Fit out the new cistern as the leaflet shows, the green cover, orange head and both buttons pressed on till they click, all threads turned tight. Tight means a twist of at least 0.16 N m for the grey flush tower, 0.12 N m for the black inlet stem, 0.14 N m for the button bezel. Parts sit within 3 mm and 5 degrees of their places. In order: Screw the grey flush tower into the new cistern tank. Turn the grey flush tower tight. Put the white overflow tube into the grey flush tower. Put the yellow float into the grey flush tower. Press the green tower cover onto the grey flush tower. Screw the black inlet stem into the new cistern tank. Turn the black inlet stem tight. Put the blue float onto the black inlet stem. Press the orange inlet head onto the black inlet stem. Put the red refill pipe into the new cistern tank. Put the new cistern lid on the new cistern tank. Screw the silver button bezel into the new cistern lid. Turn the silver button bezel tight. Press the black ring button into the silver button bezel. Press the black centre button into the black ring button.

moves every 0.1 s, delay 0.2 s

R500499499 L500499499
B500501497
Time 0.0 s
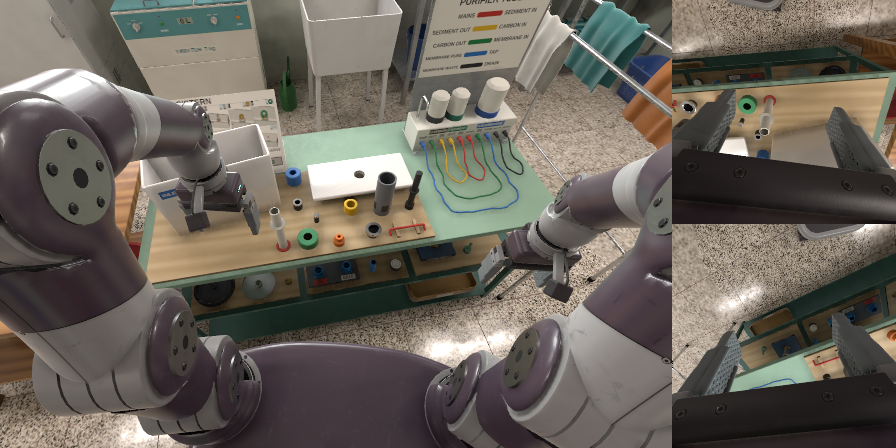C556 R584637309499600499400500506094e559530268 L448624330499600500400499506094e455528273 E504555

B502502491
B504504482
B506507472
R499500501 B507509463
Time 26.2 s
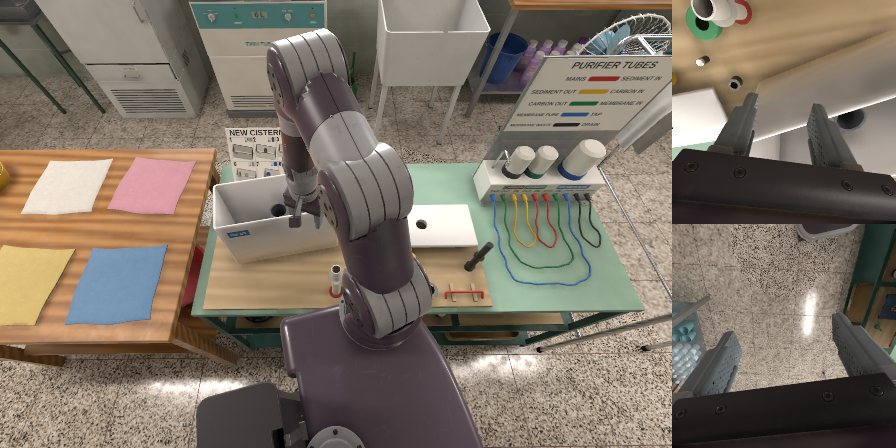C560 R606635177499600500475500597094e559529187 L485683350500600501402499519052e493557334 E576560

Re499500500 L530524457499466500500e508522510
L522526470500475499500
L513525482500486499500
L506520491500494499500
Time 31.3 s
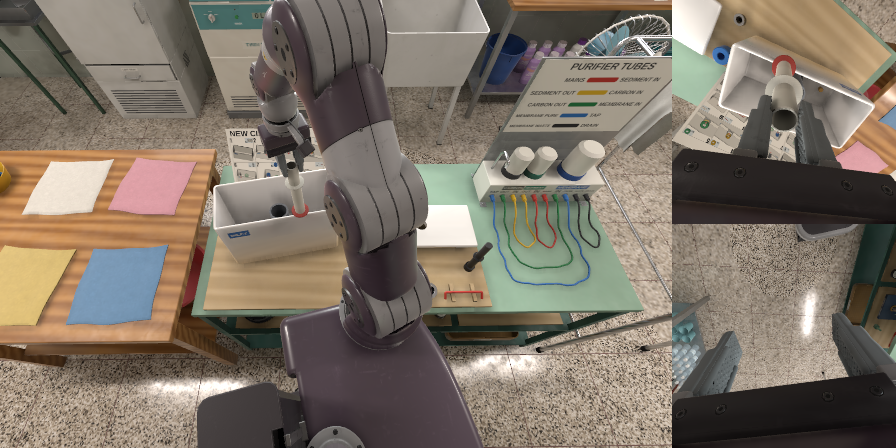C560 R606636177499600500475499597094e559529187 L470640369501600499409500458027e495542323 E576560

L465536518
L477531510
L489523503
L497512500
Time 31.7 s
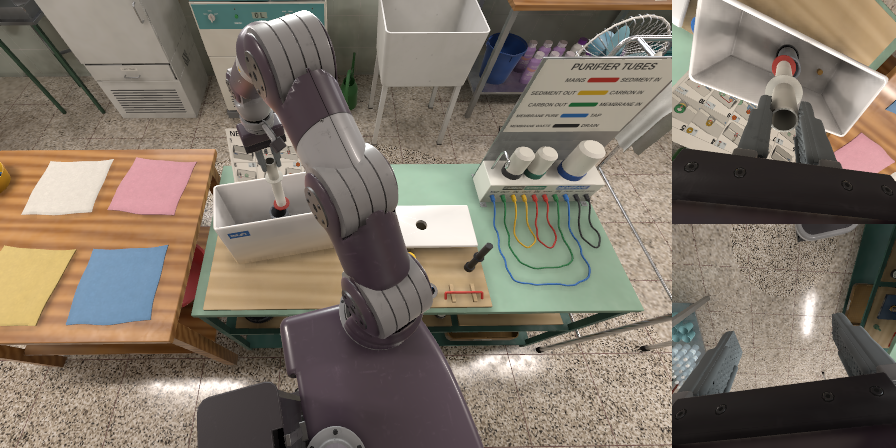C560 R606636176499600500475500597094e560529186 L455655378501600499409500458027e485556333 E576560

L500504499
hold
hold
L502504500500500499500
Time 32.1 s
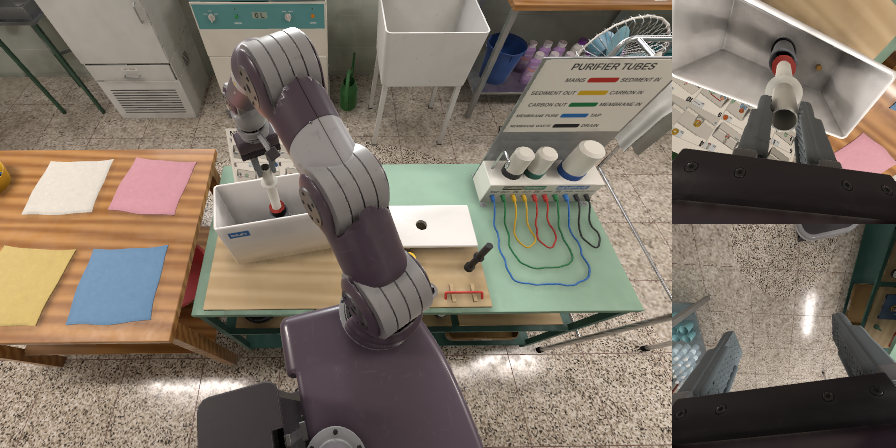C560 R606636176499600500475500597094e559529186 L453660379500600500409500458027e483558334 E576560

L503509500499500499500
L502512499
L501513499
L501519499
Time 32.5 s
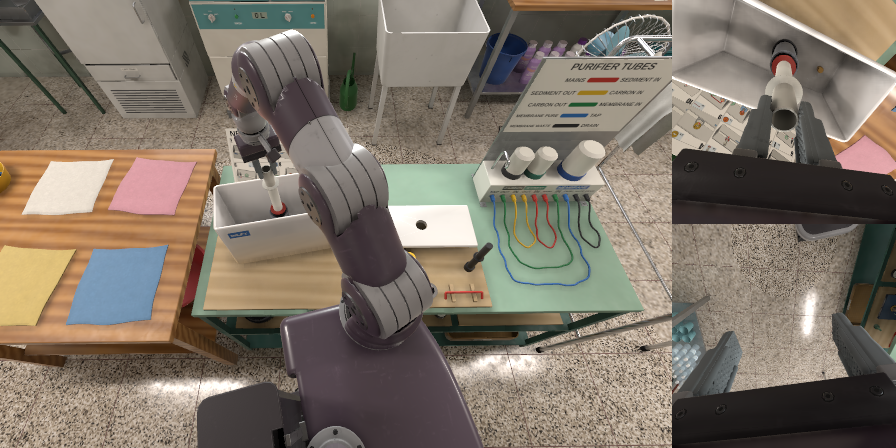C560 R606636177499600500475500597094e560529186 L453662379501600499409500458027e483560336 E576560

L501527499
L501533499
L501536499
L501537499
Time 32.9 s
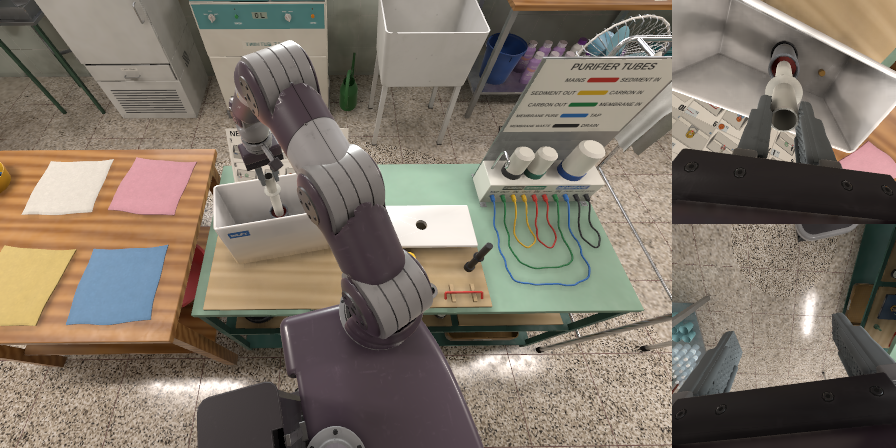C560 R606636177499600500475500597094e559529187 L453670379501600499409500458027e481565338 E576560

L501537498
L501535499
L501533499
L501529499
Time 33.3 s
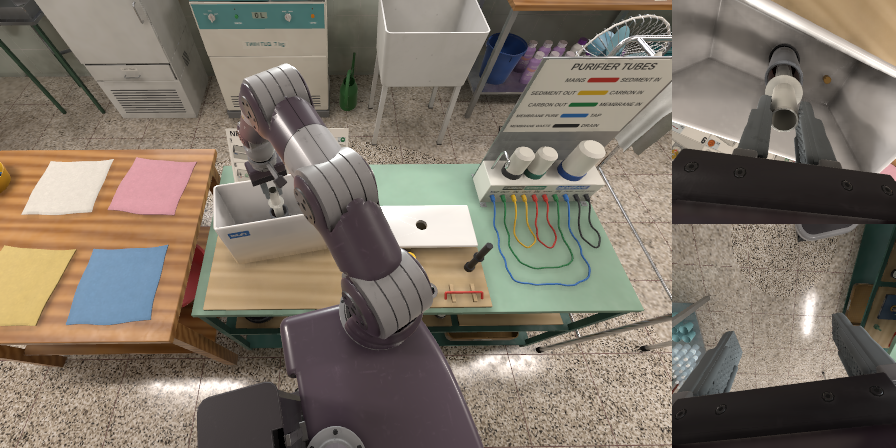C560 R606636176499600500475500597094e560529186 L453688379501600499409500458027e478579343 E576560

L501526499
L501520499
L501514499
L501506499
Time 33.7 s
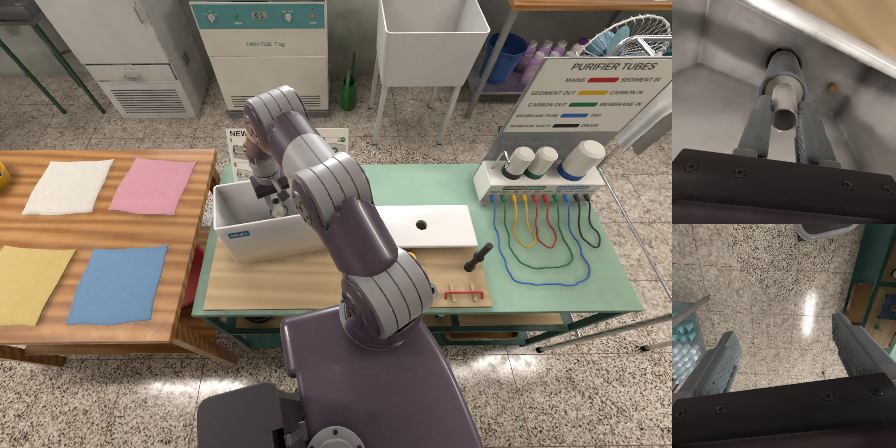C560 R606636176499600500475500597094e560529186 L454701379501600499409500458027e477588345 E576560

hold
hold
hold
L501500499500500500510
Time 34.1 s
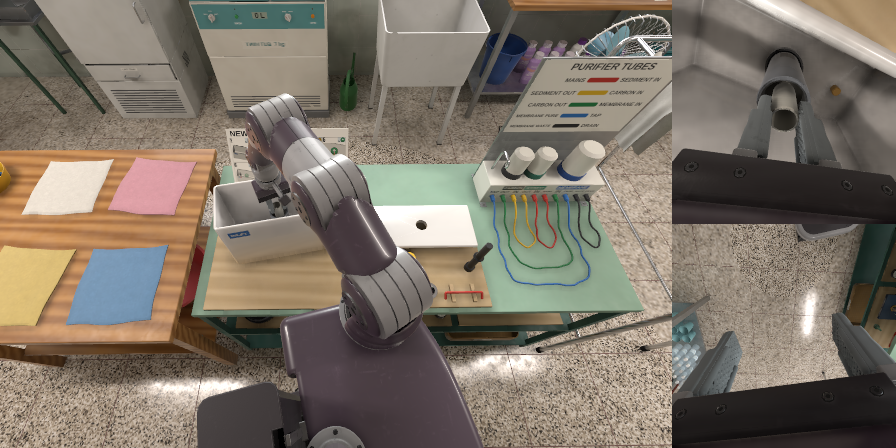C560 R606636176499600500475500597094e559529187 L453704379501600499409500458027e476590346 E576560

hold
hold
hold
L500497499
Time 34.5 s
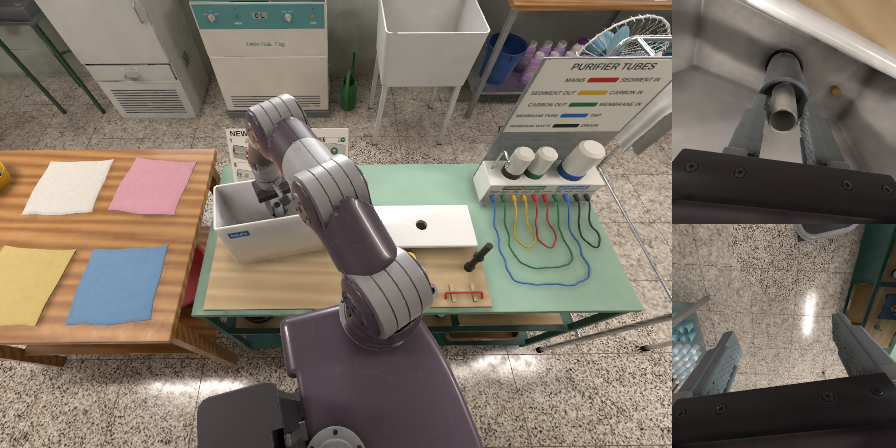C560 R606636176499600500475500597094e560529186 L454704379501600499409500458037e476590346 E576560

L500488499
L502477499
L508469497500499500500
L518465494500498500506
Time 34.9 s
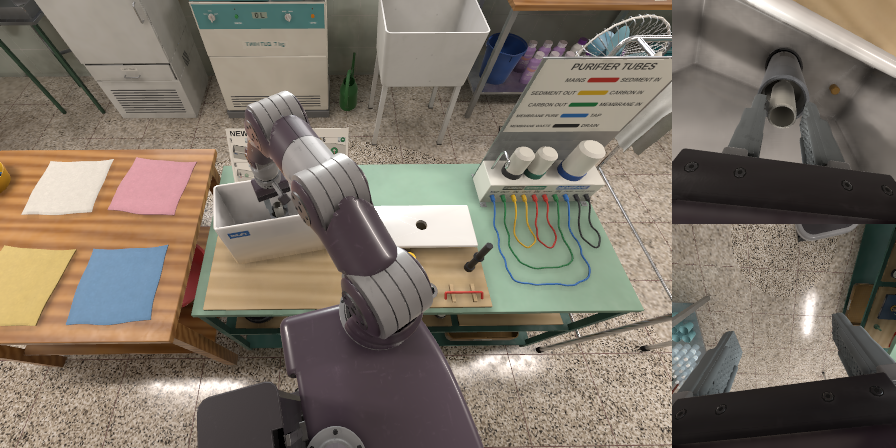C560 R606636176499600500475500597094e560529186 L453701379501600499409500458037e477588345 E576560

L534467488499497500500
L548473483499496500509
L559480479499495500500
L564486478499494500508
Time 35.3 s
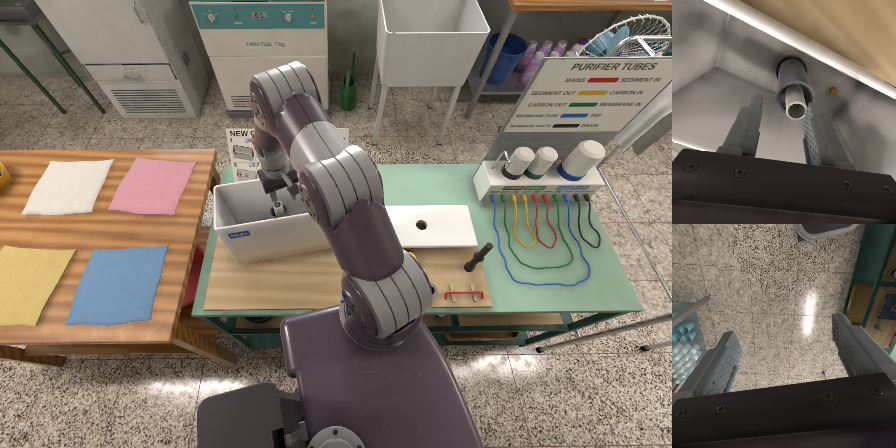C560 R606636176499600500475500597094e560529186 L464688376500600499411500455052e482574343 E576560

L565495478499495500500
L565503479500496499508
L564512481500497499500
L563519483500499499504
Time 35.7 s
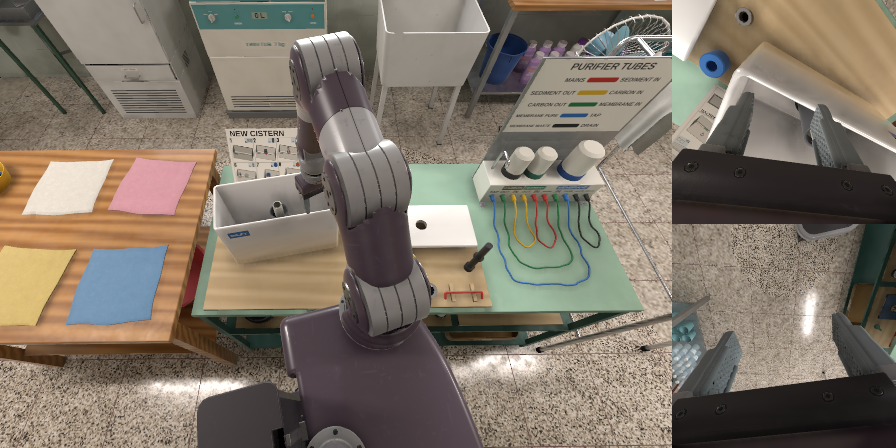C560 R606636177499600500475500597094e559529187 L493684368499600500414499448068e501562342 E576560

L561526485500501499500
L559531487500503499500
L558534489500504499500
L557536490500504500500
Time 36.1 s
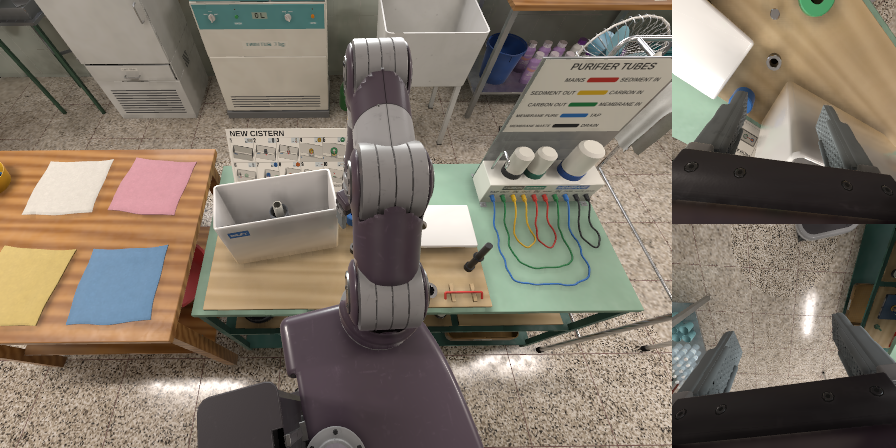C560 R606636177499600500475500597094e559529187 L518694362500600499414499449072e519568348 E576560

L556539490500504500500
L554541492501505500500
L552543494501505500500
L549543495501505499500
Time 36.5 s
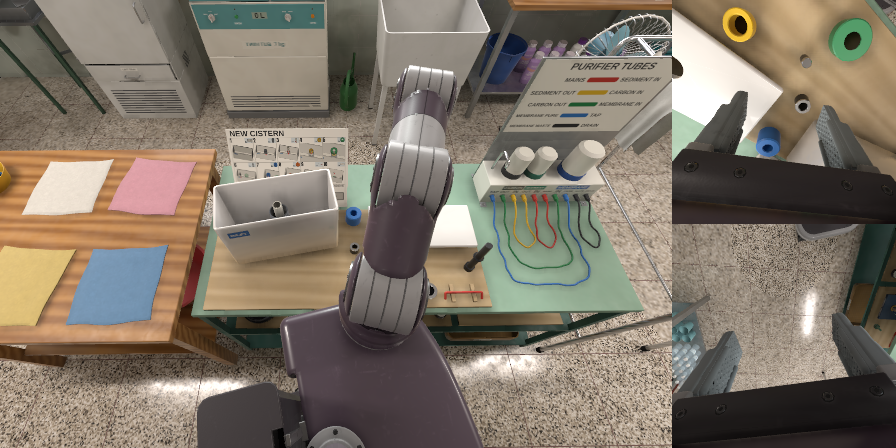C560 R606636176499600500475500597094e559529186 L542711358500600499411499454072e540584351 E576560

L542544496501504499500
L533543497501503499500
L521535499e517536496
Re497503501 L511525501e509526499
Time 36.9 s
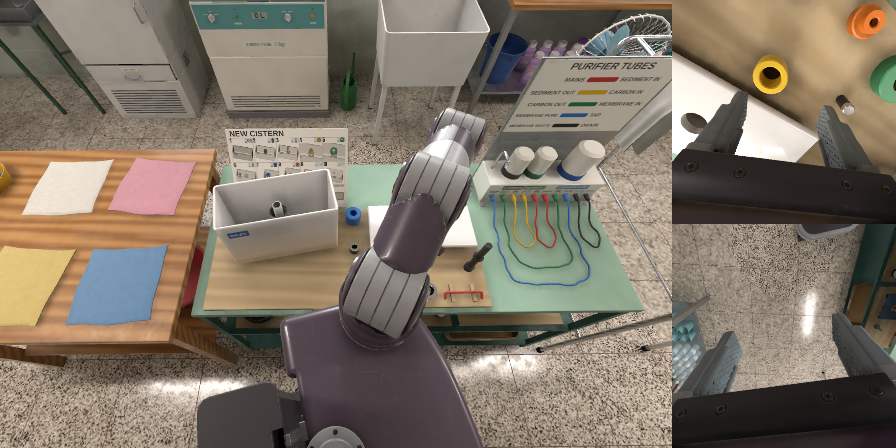C560 R606636177499600500475500597094e559529187 L559730355500600499409499459072e555603348 E576560

L504513502
hold
L500500500500501500500
hold
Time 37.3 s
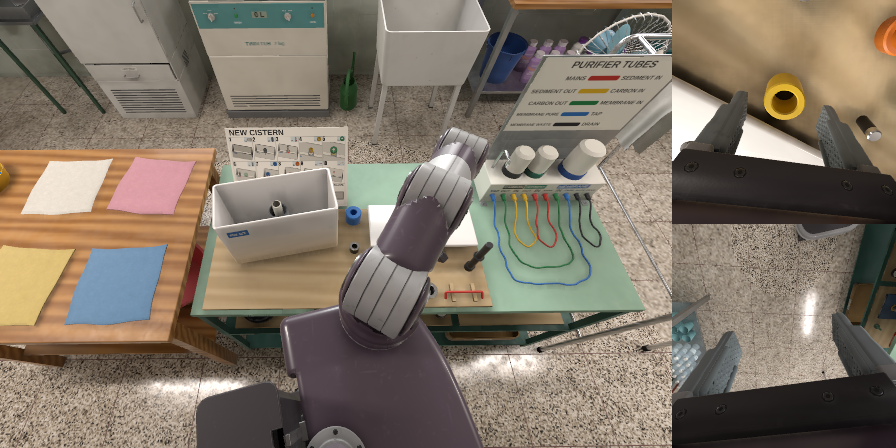C560 R606635176499600500475500597094e558529186 L561736355500600500408500460072e557609348 E576560

L500499500500500500500
hold
hold
L499499499
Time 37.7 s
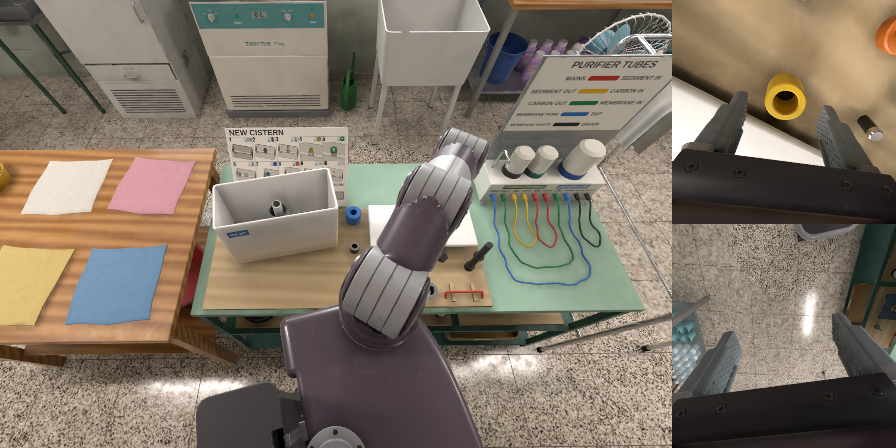C560 R606635177499600500475500597094e558529187 L562736356500600499408500460072e557609348 E576560

hold
L499503500500500500490
L497511500501500500500
L497517500
L498518500
L499513500
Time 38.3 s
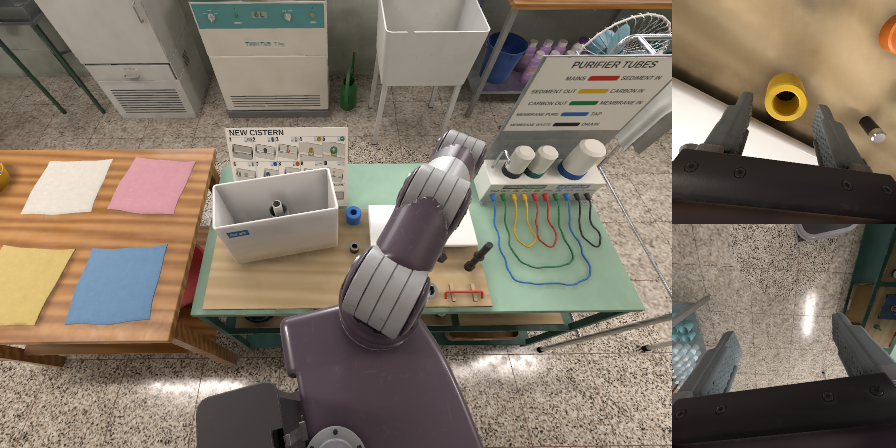C560 R606635177499600500475500597094e558529187 L561739356500600500408500460062e557613348 E576560

hold
hold
hold
hold
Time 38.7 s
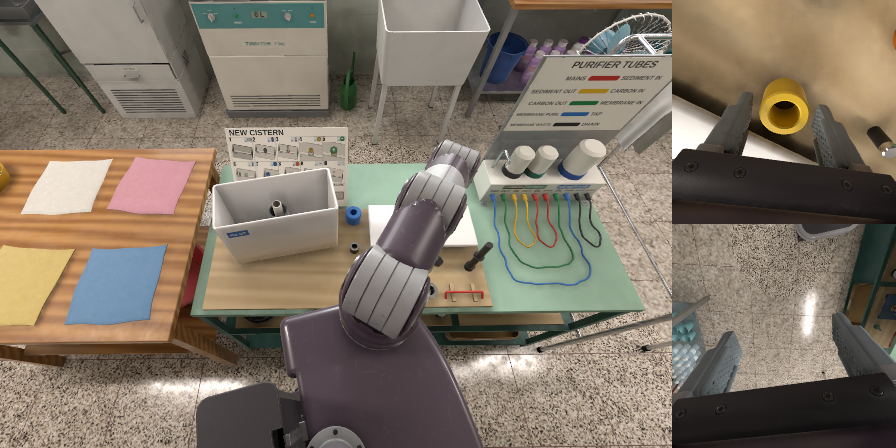C560 R606635176499600500475500597094e558529187 L561744356500600500408500460062e557617348 E576560

L499499499500500500460
L499500499500500500460
L499500499500500500460
L500499499500500500490
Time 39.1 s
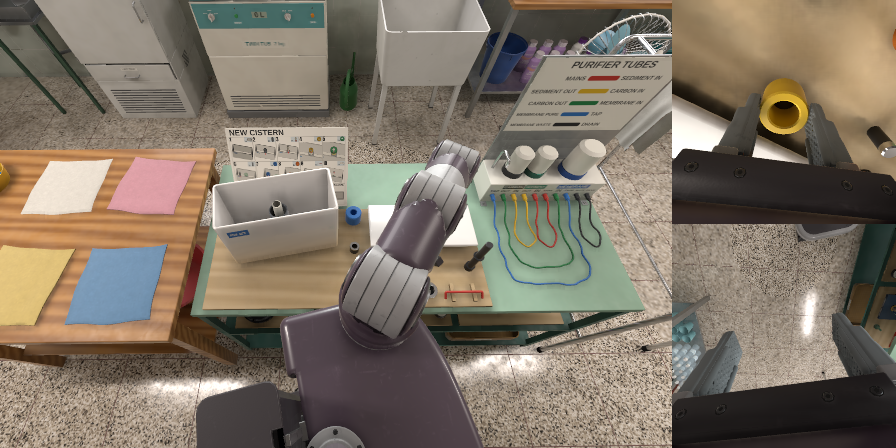C560 R606635177499600500475500597094e558529187 L561744356500600500408500460047e557617349 E576560

L500499499500500500490
L499499499500500500490
hold
hold
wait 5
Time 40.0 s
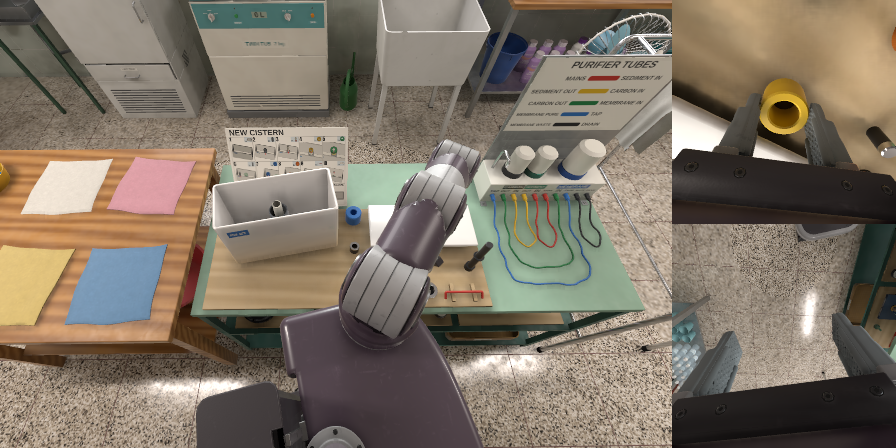C560 R606635177499600500475500597094e558529187 L561744356500600500408500460047e557617348 E576560

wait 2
L498488500
Re500500500 L497475500e495477498
Re499500500 L490462501e489464498
Re498500500 L482454502e483456501
L474452503
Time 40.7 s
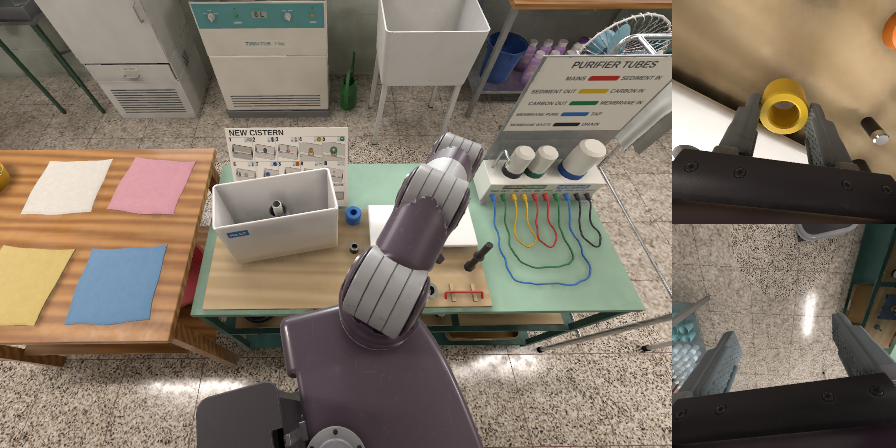C560 R605636176499600500475500597094e558529186 L559735357500600501408501460047e555608348 E576560

L469453504
L465454505
L464456505
L463457506
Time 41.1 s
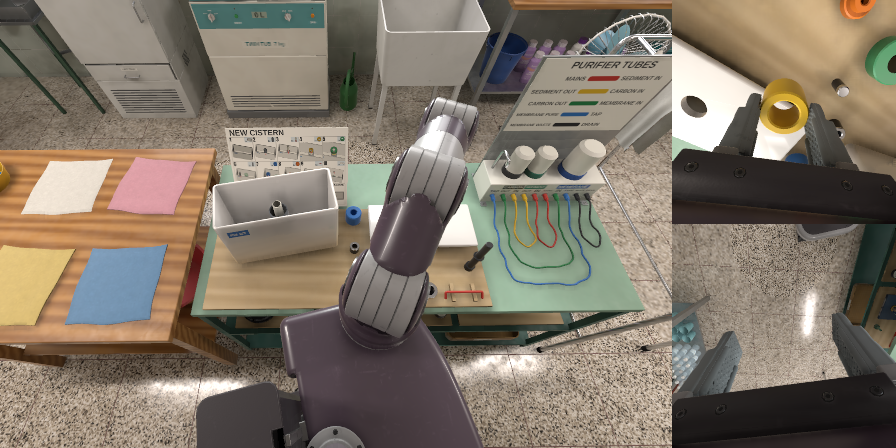C560 R606635177499600500475500597094e558529187 L549717359500600501408501460047e548593349 E576560

L462457507500501500500
L461459507
L460460507499500500500
L459462508
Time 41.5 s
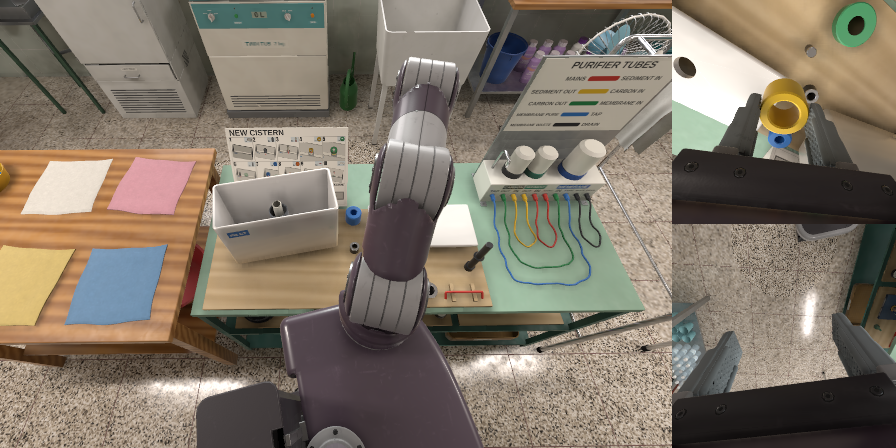C560 R606635176499600500475500597094e558529187 L532697363501600501408501461047e530571348 E576560

L457463509
L452465510
L447466512
L441471512
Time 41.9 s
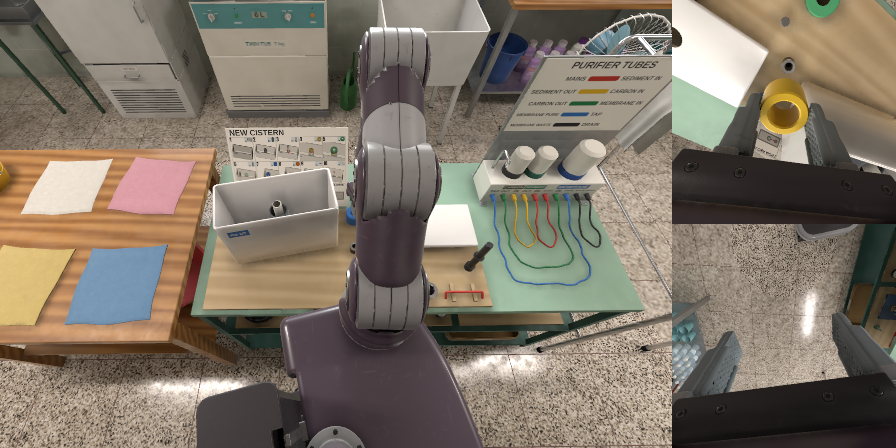C560 R606635177499600500475500597094e558529187 L514682367501600501408501461047e515558342 E576560

L436476513500499501500
L433485513
L432492514500499501500
L431498515500498501500
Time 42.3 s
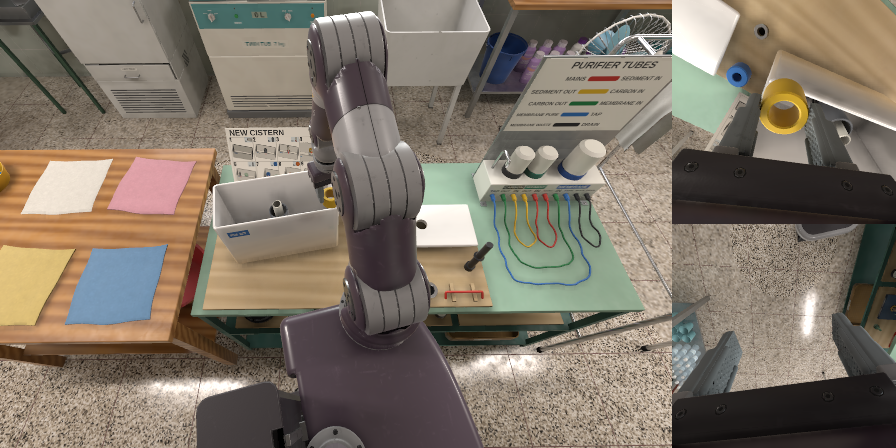C560 R606635177499600500475499597094e558529187 L488672372501600500408501460047e500555338 E576560

L433504514
L441512512
L453518509
L470520506
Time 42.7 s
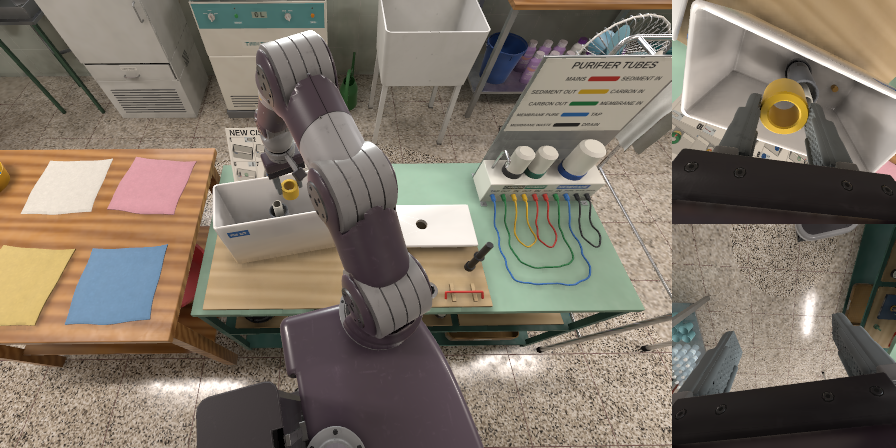C560 R606635176499600500475499597094e559529187 L461674377502600499409501459047e484564338 E576560

L486520502501499501500
L496512500
hold
hold
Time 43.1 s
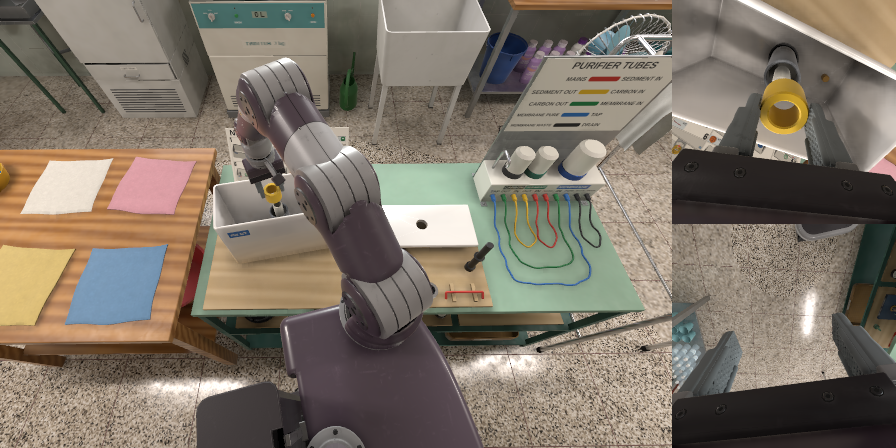C560 R606635176499600500475500597094e559529186 L453682378501600500409501458047e479572340 E576560

hold
hold
hold
L501499500
